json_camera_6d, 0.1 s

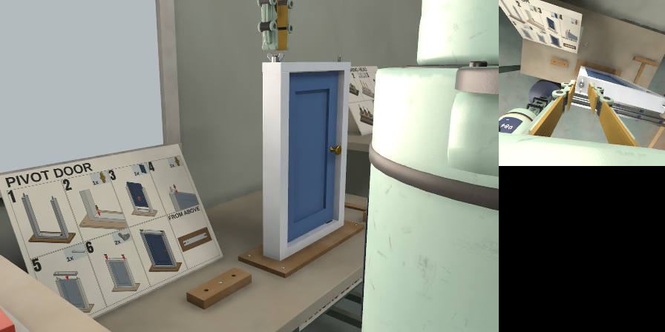R 57 -271 916, 1 98 22, 55 -19 81, 34. Base. Camera 455, -1 -97 -23
{"arm": {"position": [0.057, -0.271, 0.916], "rotation": [-0.833, -0.113, 0.542, 0.553, -0.191, 0.811], "gripper": 0.034}, "base": [0.000, 0.000, 0.000]}

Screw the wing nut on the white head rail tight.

{"arm": {"position": [0.056, -0.267, 0.916], "rotation": [-0.833, -0.115, 0.542, 0.554, -0.190, 0.811], "gripper": 0.034}, "base": [0.000, 0.000, 0.000]}
